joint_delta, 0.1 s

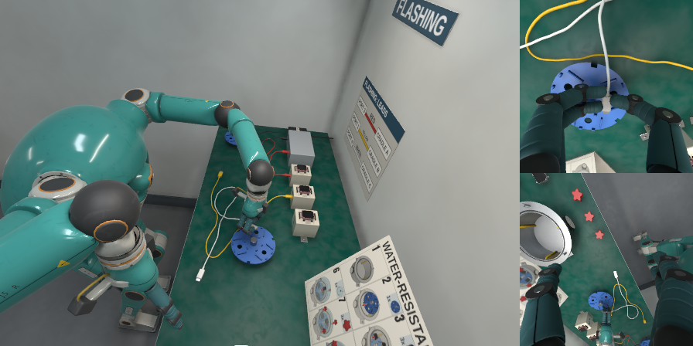R joints 118 118 -57 113 120 -115 -123, 338 -428 278, -1 0 -100, -90 43 0, 126, tips 0 -75 146, 12 74 147, -12 74 147. L joints 123 24 -81 70 99 -87 -52, 525 -82 60, -2 -1 -100, 55 84 -2, 5, tips 0 13 129, 12 -8 130, -12 -11 130. Torso joints 373. Base. Camera 499 -629 769, 4 76 -65, 99 3 10

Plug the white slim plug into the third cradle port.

R499500499501499502499500i500500500 L494505498457497496542495t500488493i500508495m500510495 B500500500
